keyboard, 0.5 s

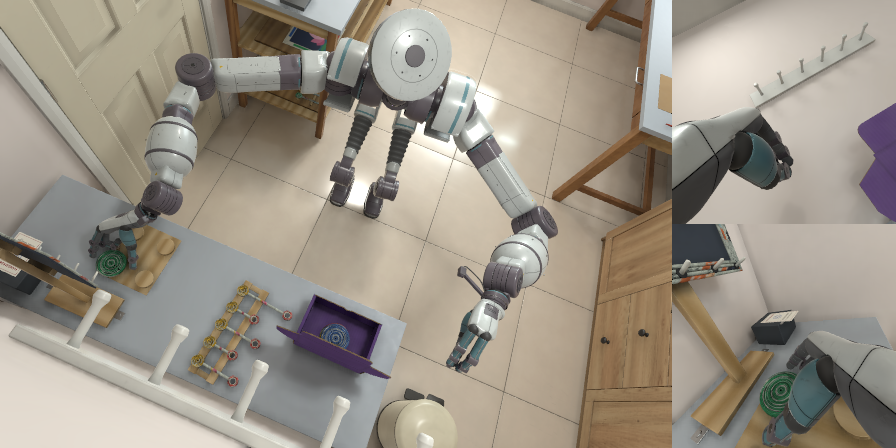R -521 1254 400, -18 69 -70, -97 0 25, 71, tips 21 -4 154, 21 119 155, 9 55 93. L 407 995 94, -45 49 -74, 26 87 42, 0, tips 20 -50 153, 30 -65 155, 6 -64 154. Base. Camera 1285, 11 91 40, 99 -12 0

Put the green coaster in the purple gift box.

R> a1 f10 s5 x1 thumb 0 1 -1 index 0 -1 0 middle 0 0 1
